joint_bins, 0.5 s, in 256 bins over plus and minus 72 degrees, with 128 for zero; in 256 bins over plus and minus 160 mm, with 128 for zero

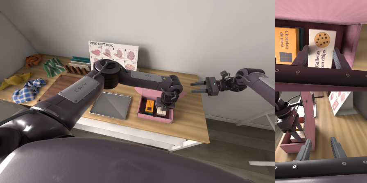R joints 76 45 -95 47 -64 69 8, 575 -252 1046, 0 91 -40, 100 0 0, 45. L joints 78 -4 -104 73 -71 -18 167, 460 -89 921, 17 0 -99, 0 -100 0, 57. Torso joints 854. Base. Head 12 55. Camera 128 12 1554, 56 12 -82, 21 -98 0

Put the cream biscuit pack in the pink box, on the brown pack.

128 128 128 128 128 128 128 105 128 128 128 127 128 128 128 120 128 128 128 128 128 128
